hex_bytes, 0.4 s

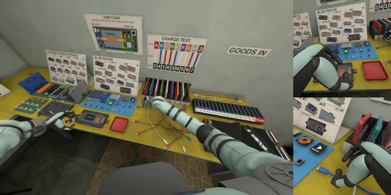R -24 600 479, -55 83 5, 9 0 100, 11, tips 14 23 89, 15 56 90, 5 36 62. L -335 433 228, 57 82 10, 18 0 -98, 14, tips 14 -21 90, 14 -58 92, 5 -36 62. Base. Head -8 44. Camera 1447, 1 74 67, 100 -1 0

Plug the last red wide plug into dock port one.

7977FE8717FF82F80EDE07FE81480A7FC7FB80B80080280C800800800800800800D3B800800800800800800800800800800800800800800
